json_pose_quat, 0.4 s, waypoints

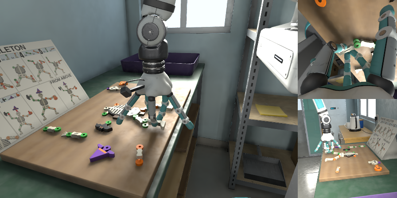R 428 70 50, -1 0 -100, 16 -99 0, 13, tips 0 -15 147, 102 -33 138, 9 12 146, -8 11 147, -102 -33 138. Base. Camera 270 527 325, 33 -86 -39, -94 -35 -4
{"arm": {"position": [0.428, 0.070, 0.050], "rotation": [0.001, 0.997, 0.083, -0.003], "gripper": 0.013, "thumb": [0.000, -0.015, 0.147], "index": [0.102, -0.033, 0.138], "middle": [0.009, 0.012, 0.146], "ring": [-0.008, 0.011, 0.147], "little": [-0.102, -0.033, 0.138]}, "base": [0.000, 0.000, 0.000]}

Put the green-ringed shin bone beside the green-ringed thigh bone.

{"arm": {"position": [0.428, 0.070, 0.042], "rotation": [0.001, 0.996, 0.086, -0.002], "gripper": 0.000, "thumb": [0.000, -0.011, 0.145], "index": [0.102, -0.034, 0.137], "middle": [0.008, 0.009, 0.145], "ring": [-0.007, 0.007, 0.146], "little": [-0.107, -0.034, 0.134]}}
